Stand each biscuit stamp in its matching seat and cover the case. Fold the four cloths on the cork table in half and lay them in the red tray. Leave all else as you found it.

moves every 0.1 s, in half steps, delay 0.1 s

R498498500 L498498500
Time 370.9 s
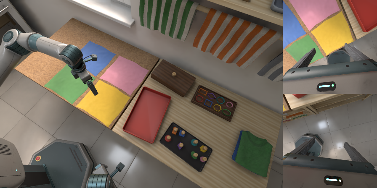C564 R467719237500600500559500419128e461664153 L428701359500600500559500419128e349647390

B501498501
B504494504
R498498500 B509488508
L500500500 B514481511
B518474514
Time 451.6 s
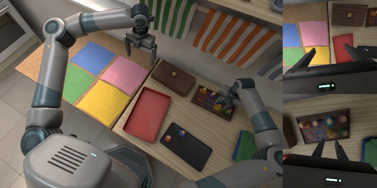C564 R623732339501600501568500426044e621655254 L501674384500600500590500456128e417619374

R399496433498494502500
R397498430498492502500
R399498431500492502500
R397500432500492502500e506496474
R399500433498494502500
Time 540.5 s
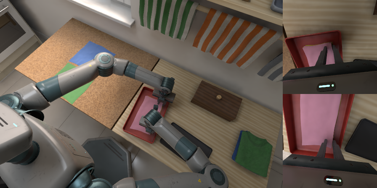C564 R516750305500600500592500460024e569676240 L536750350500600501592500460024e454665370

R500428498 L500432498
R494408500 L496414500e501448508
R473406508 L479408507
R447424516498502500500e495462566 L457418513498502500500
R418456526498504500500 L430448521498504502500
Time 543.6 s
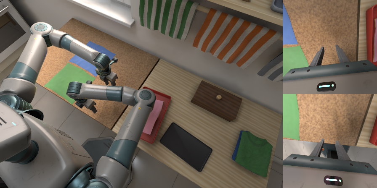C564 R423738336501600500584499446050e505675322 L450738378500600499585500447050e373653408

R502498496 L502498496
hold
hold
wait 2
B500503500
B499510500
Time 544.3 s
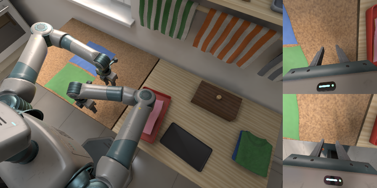C564 R423738336501600500584499446050e506675322 L450738378500600499585500447050e373653408

B497521500
B495532500
B494542500
B493550500
B492557500
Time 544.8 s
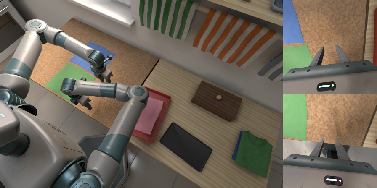C564 R412738342500600500584500446050e494675329 L439738384499600499585500447050e362653415

B491561500
B491564500
B491564500
B491563501
R502498496 B491559501
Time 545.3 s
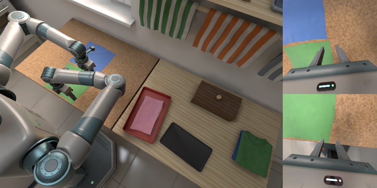C564 R383738359501600500584499446050e466675346 L410738401500600499585500447050e333653432

B492553500
B494545500
B495537500
B496527500
B498515500
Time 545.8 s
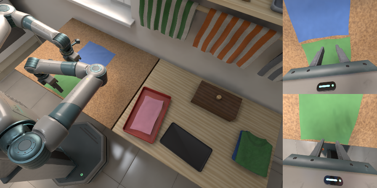C564 R360738373501600500584499446050e443675360 L387738415500600499585500447050e311653445

hold
hold
hold
hold
hold
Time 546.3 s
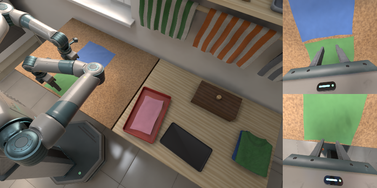C564 R358738374500600500584500446050e440675361 L385738416499600499585500447050e307653447

hold
hold
hold
hold
hold
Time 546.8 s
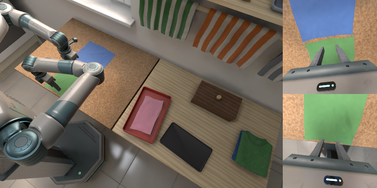C564 R357738375501600500584499446050e440675362 L384738417500600499585500447050e307653447

hold
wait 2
R500506498 L498504498
R498514500 L498514500
R498528502 L496528500
R498536504 L496538502
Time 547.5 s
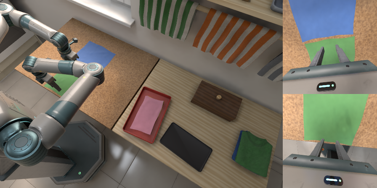C564 R357739375501600500584499446050e440676361 L384739417500600499585500447050e307653447

R498544504 L496544502
R498546504 L496546504502502500500
R498548502 L496546502
R498544502 L498544500
R498536500502500502500 L498534498
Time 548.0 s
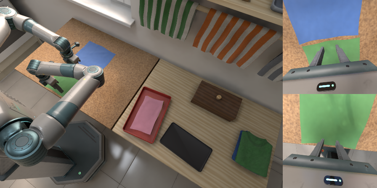C564 R356749376501600500584499446050e439681360 L383749418499600500584500446050e307659447

R498526500 L500524498
L500512498
R500504498 L500504498
hold
hold
hold
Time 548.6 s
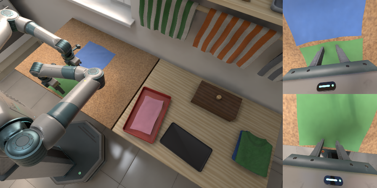C564 R356754376500600500584500446050e439684359 L383754418500600500584500446050e307662447

R500500498 L500500498
R500502498 L500502498
R500504498 L500504498
R500504498 L500504498
R500504498 L500504498
R500506498
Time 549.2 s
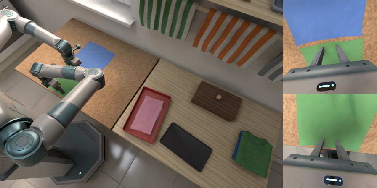C564 R356754376500600500584500446050e439684359 L383754418500600500584500446050e307663446

R500504498
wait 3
R500504498500500500491 L500504498500500500492
L500502498
R500502498
hold
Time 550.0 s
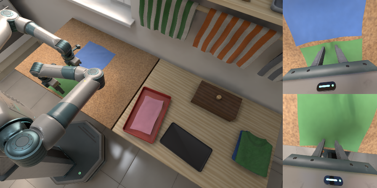C564 R356754376500600500584500446042e439684359 L383754418500600500584500446043e306663446

R500502498500500500494 L498504498500500500493
R500504498
hold
hold
R500502498500500500492 L498502498500500502493
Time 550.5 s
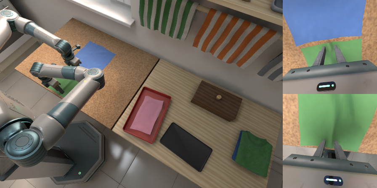C564 R356754376500600500584500446037e439684359 L383754418501600500584500446036e306663446

L498504498
hold
R500504496
R500504496502500500493 L500504498500500500493
hold
hold
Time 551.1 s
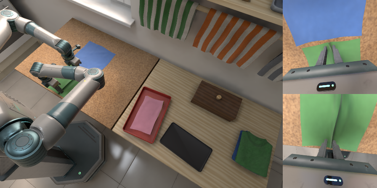C564 R356754376500600500584500446023e439684359 L383754418500600500584500446024e306663446

hold
R500502498500500500493 L498504498500500500492
R500504498
hold
hold
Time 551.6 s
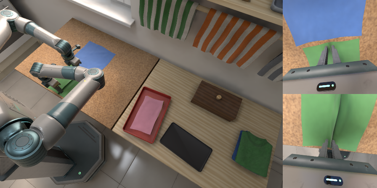C564 R356754376500600500584500446016e439684359 L383754418501600500584500446016e306663446

R500502498500500500494 L500504498500498502494
hold
R500504498
L498504498500500500500
R500504498500500500494 L498504498500500500495
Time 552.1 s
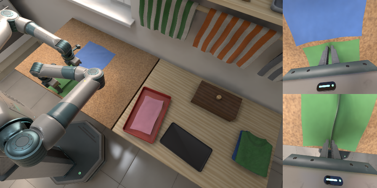C564 R356754376500600500585500447011e439684359 L383754418500600500585500447011e307663446

R500504498500500500494 L498504498500500500495
hold
hold
R498502498
L498504498
hold
R498504500
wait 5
R498502498
hold
R498504500
hold
hold
hold
hold
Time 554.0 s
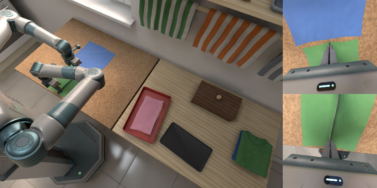C564 R356754376500600500585500447004e439684359 L383754418500600500584500446003e306663446

hold
R498502498
hold
R498504500
hold
hold
hold
L498506498
hold
R498502498 L498504498
hold
R498504498
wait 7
R498502500
hold
R498504500
hold
hold
hold
hold
hold
R498502498
hold
R498504498
hold
hold
hold
hold
R498502498 L498502498
R498500498 L498500498
hold
hold
hold
R500498498
hold
hold
hold
R500500498500500500506 L498500498500500500506
hold
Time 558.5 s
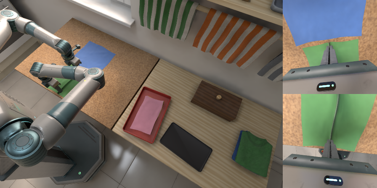C564 R356754376500600500585500447003e439684359 L383754418500600500584500446003e306663446

hold
hold
R500498498500500500495 L500500498500500502495
hold
hold
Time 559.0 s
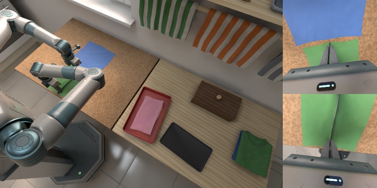C564 R356754376500600500585500447006e439684359 L383754418500600500584500446003e306663446

hold
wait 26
R500490498 L500492498
R498480498 L500480498
R498462498 L500462498
R498448498 L500446498
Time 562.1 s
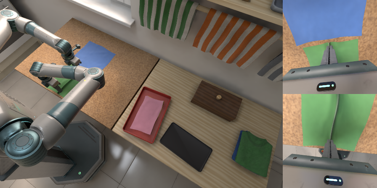C564 R356753376500600499585500447002e439683359 L382753418500600500584500446003e306662447

R500438498 L500436496
R500436496 L500434496
R500436498 L500434496
R500436498 L500434498
R500436498 L500434498e498460502
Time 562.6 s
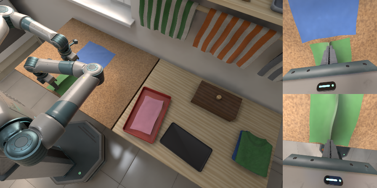C564 R356741376500600500585500447002e439676362 L382741418500600500584500446003e305656447

R500434498 L500436498
R500436496 L500434498
R500436496 L500436496
R500436498e503446508 L500434498
R500434498e505432508 L500436498
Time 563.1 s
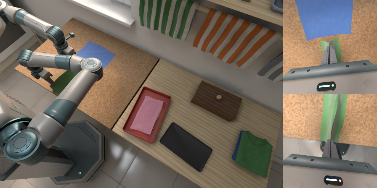C564 R356727376500600500585500447002e439668364 L382727418500600500584500446003e304648447

R500434498e501428508 L500434498
R500438496 L500436496
R500450496 L500448496
R500464498 L500464498
R500480498 L500480498
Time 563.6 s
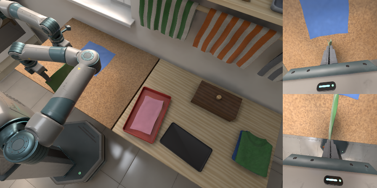C564 R356714376500600500585500447002e439655365 L382714418500600500584500446003e303641447

R500490498
hold
hold
L500498496
hold
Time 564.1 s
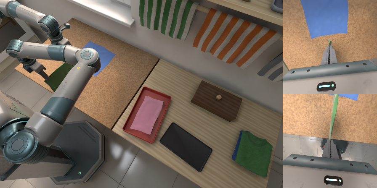C564 R356712376500600499585500447002e439653365 L382712418500600500584500446003e303640447

hold
hold
hold
B500499500
B501492500
